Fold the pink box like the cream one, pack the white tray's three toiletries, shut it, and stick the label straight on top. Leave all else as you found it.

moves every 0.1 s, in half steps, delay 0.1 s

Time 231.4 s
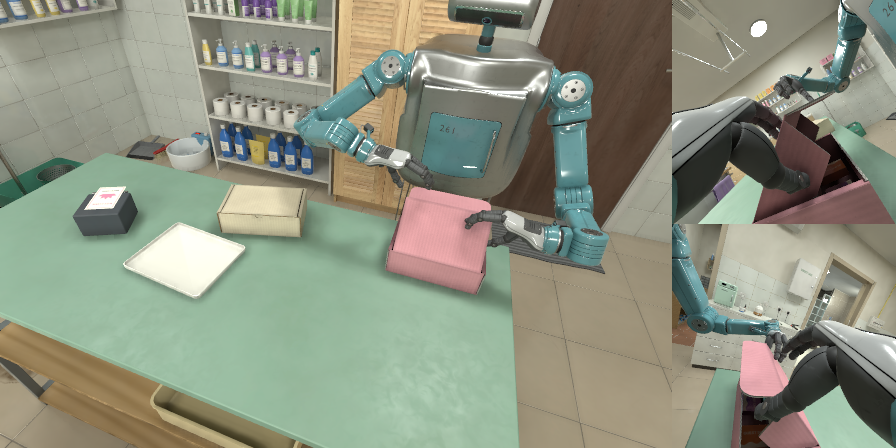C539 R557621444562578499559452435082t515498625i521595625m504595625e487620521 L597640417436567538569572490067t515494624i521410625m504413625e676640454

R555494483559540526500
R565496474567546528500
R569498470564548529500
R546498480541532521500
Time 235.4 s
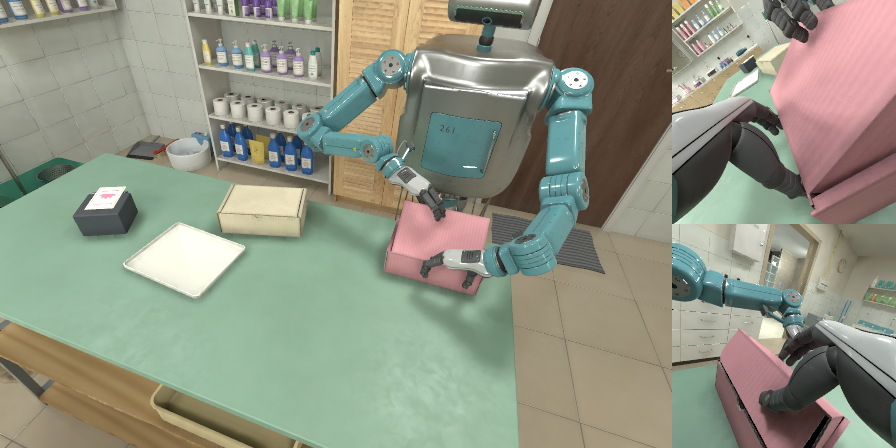C539 R571637434557581482523464410054t517512625i521581625m504581625e490623518 L576661399493597524594514470083t515503624i520404625m504404625e647617430

R498532499494500499500
R499530506489500499500 Li502500500
R500526509t494504500
R502522508499500502500
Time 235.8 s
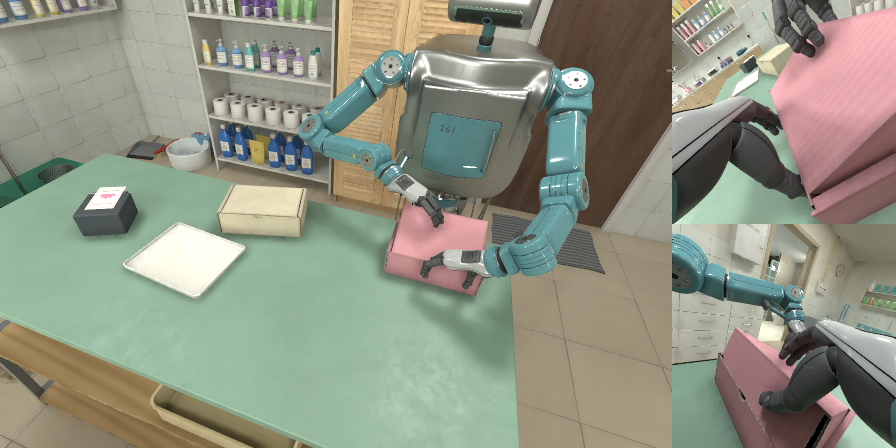C539 R571642434557579480523460411055t517511624i521581625m504581625e491625521 L576661398493597524595514471083t515503624i520404625m504404625e647617430

R503518506503500502500t494503500m500499500 Li502499500
R504518505t494502500 L499502502
Rm500495500
Rm500494501 Li502499500
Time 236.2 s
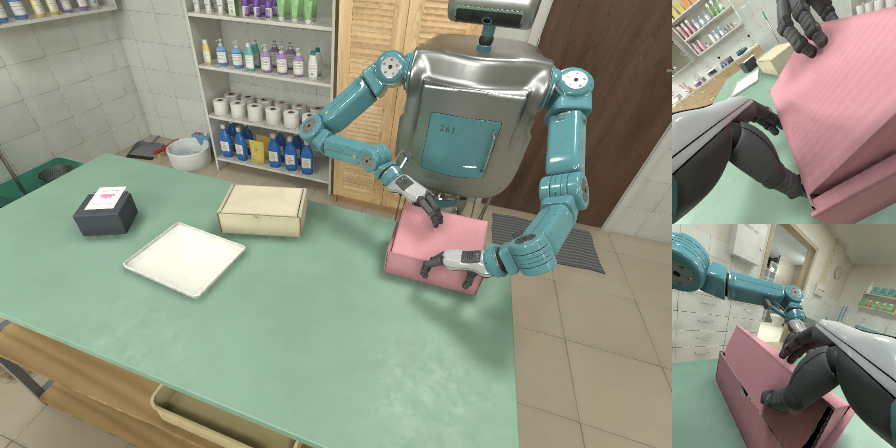C539 R571643435557579478523459412055t516514624i521582625m504585625e492625523 L576661398493597524595514471083t515503624i521404625m504404625e647617430

Rt494500500i500498501m500493501
R502508501500496500500t496501500i500499500m500498501
R501496498494494499500t499505499i500496500m500498500
R501490494492494498500t500507499i500495499 Li503499500
R497490485500496500500
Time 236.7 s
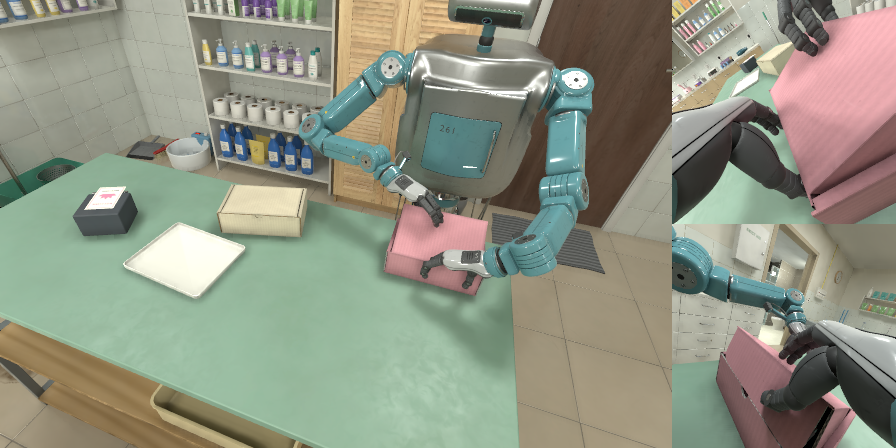C539 R571642435558578476524456414054t516514624i521581625m504584625e491625523 L576661398493597524595514471083t515503624i521404625m504404625e647617430

R495498481506498501500t499508499m500499500
R496506479508500502500t498506499i500499500
R497510485t497504500i500501501m500501500
R498512492t497502500i500502501 Li502498500
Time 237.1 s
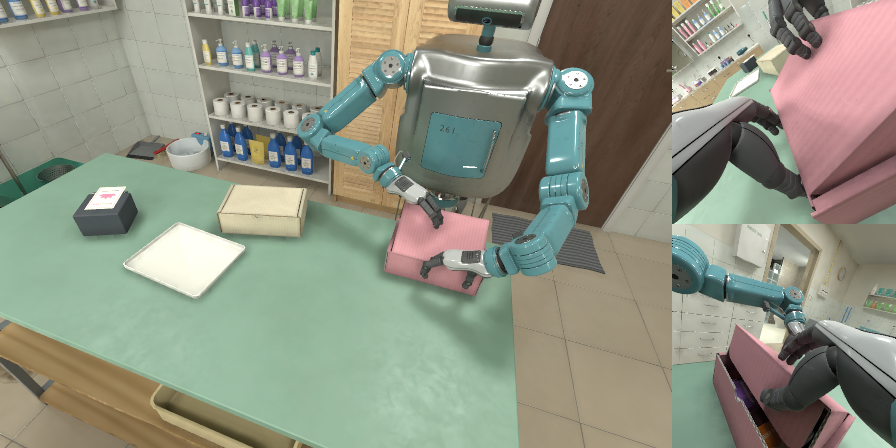C539 R570642433558579480525459412051t517515624i521578625m504583625e491623520 L576661398493597524595514471083t515503624i521404625m504404625e647617430

R500514500t497501500
R503516506502500501500i500501500m500501500
R503512506503500502500t497501500
hold
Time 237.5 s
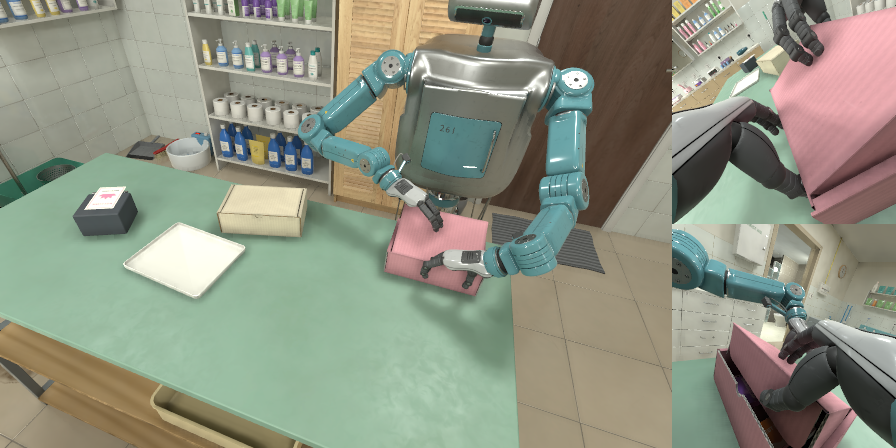C539 R570644433558579480525460412055t517513624i521581626m504586625e491624520 L576661398493597524595514471084t515503624i522404626m504404625e647617430

Rt497506500i500498500m500498500 Li501498500
R500504500502498501500t497510499i500495500m500496500
Rt497512499
Ri500494500m500495500
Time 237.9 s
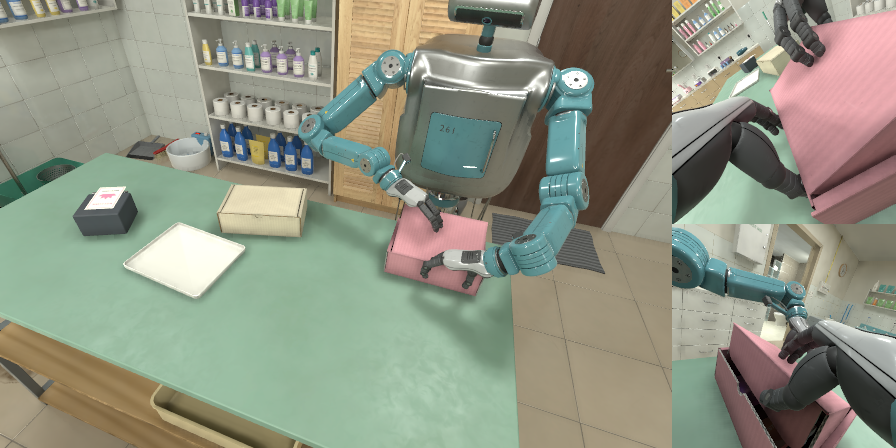C539 R570644433558579481525461412054t517514625i521581626m504586625e491624520 L576661398493597524595514471084t515503624i521404626m504404625e647617430

Rt497509499
Rt498506499i500496499m500497500
Rt498505499 Li501499499
R502506501503500502500t498504499i500498500
R502508501508500502500t498502499i500499500m500498500
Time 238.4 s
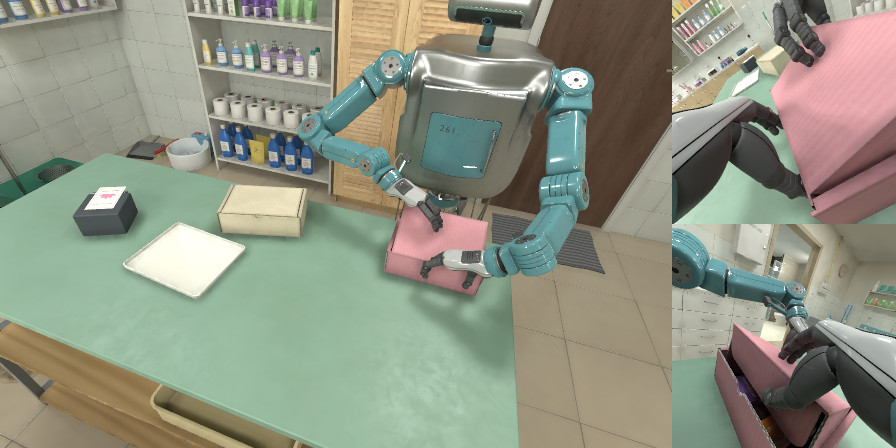C539 R570644433558579481525460412052t515516625i521580625m504586625e491624520 L576661398493597524595514471084t515503624i521404626m504404625e647617430

R503508502511498504500t498501500m500499500
R503510502516498504500i501500500
R503510502516500504500t500503500i500499500
Rt500508499i500497500m500497500
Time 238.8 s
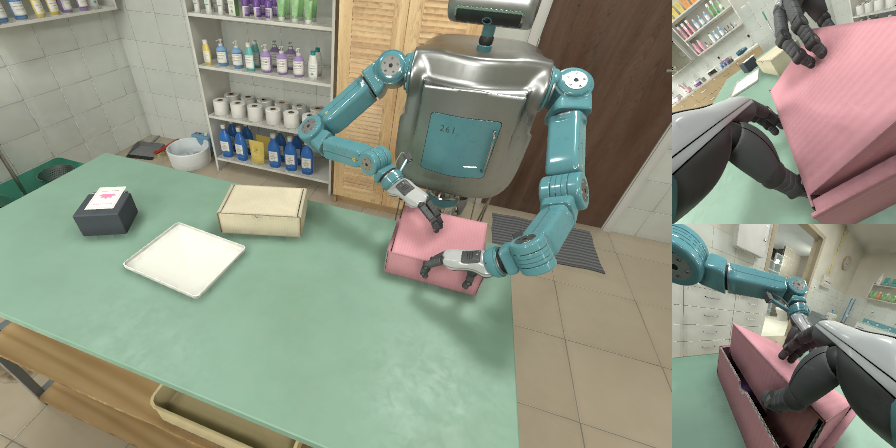C539 R571645434556581485526466410056t515512625i521580625m504587625e491624518 L576661398493597524595514471083t515503624i521404625m504404625e647617430

hold
Li502498500
hold
R503508504499498502500i500499500
R504514518479504504500t499503500i500503500m500499501
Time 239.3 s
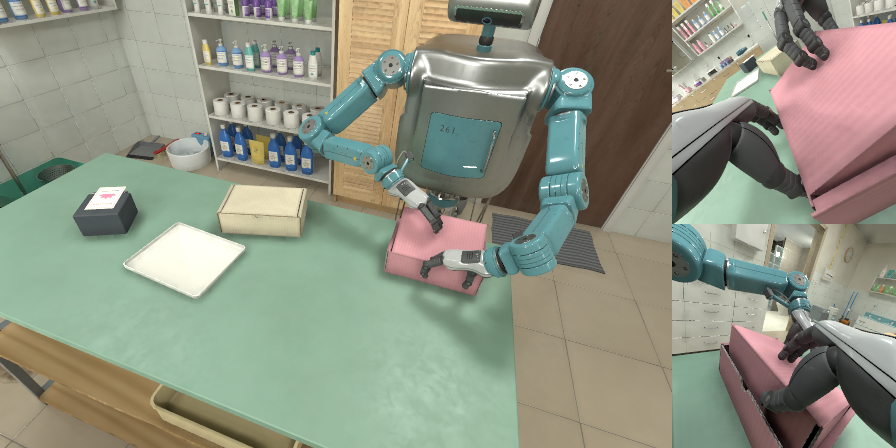C539 R571645434555582487525468409056t516512624i521579625m505587624e492624517 L576661398493597524595514471084t515503624i521404625m504404625e647617430

R507518533461508508500t499494500i500509500m500503501 Li501498500
R507514536464506507500t499488500i500512500m500505500
R505516528478504506500t499485500i500510500m500505500
R502520517496502507500t498482500
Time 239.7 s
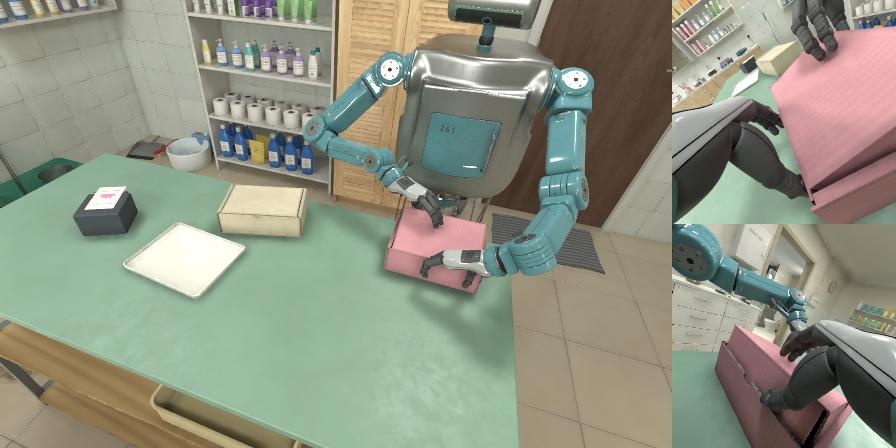C539 R572647439551579466523449417062t517514624i521590626m504591625e494629529 L576661399493597524594514470085t515503624i522402625m504404625e647617430

R501522510512502507500t496480499 Li499502500
R501524503519500506500t493479498
R500528504519500506500t491478497
R501516503510500503500t498498499
